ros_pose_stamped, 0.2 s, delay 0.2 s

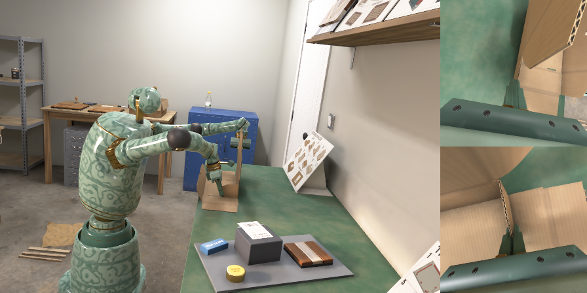R 570 -128 23, 35 -1 -94, 0 -100 1, 2. L 660 197 97, 0 -53 -85, -100 1 0, 0. Base. Camera 518 -1663 632, 2 97 -24, 100 1 10
right_pose: {position: {x: 0.5703, y: -0.1279, z: 0.0235}, orientation: {x: 0.984, y: -0.001, z: 0.178, w: 0.005}}
right_gripper: {position: 0.0023}
left_pose: {position: {x: 0.6600, y: 0.1966, z: 0.0966}, orientation: {x: 0.676, y: -0.684, z: 0.193, w: 0.194}}
left_gripper: {position: 0.0000}
base: {forward: 0.0000, left: 0.0000, turn_left: 0.000}

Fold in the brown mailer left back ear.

right_pose: {position: {x: 0.5724, y: -0.1293, z: 0.0110}, orientation: {x: 0.985, y: 0.000, z: 0.169, w: 0.010}}
right_gripper: {position: 0.0000}
left_pose: {position: {x: 0.6542, y: 0.1889, z: 0.0603}, orientation: {x: 0.667, y: -0.691, z: 0.232, w: 0.154}}
